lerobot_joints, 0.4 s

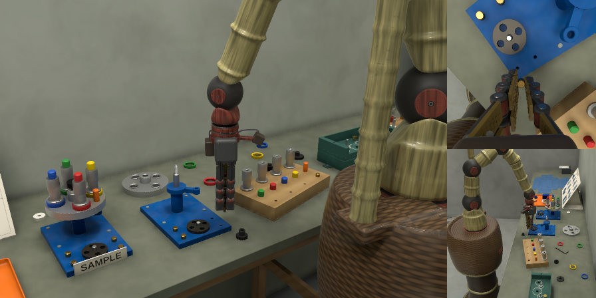R joints -41 9 41 108 -1 21 -26, 348 281 79, 0 -1 -100, 93 -36 0, 10. Torso joints 268. Base. Camera -548 717 618, 84 -40 -37, -43 -90 1
{"j1.pos": -41.5, "j2.pos": 9.1, "j3.pos": 41.5, "j4.pos": 108.4, "j5.pos": -0.8, "j6.pos": 21.2, "j7.pos": -26.4, "grip.pos": 8, "t1.pos": 267.7, "forward.pos": 0.0, "left.pos": 0.0, "turn_left.pos": 0.0}

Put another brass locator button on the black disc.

{"j1.pos": -42.5, "j2.pos": 12.2, "j3.pos": 42.8, "j4.pos": 106.2, "j5.pos": 0.5, "j6.pos": 18.9, "j7.pos": -30.3, "grip.pos": 0, "t1.pos": 267.7, "forward.pos": 0.0, "left.pos": 0.0, "turn_left.pos": 0.0}
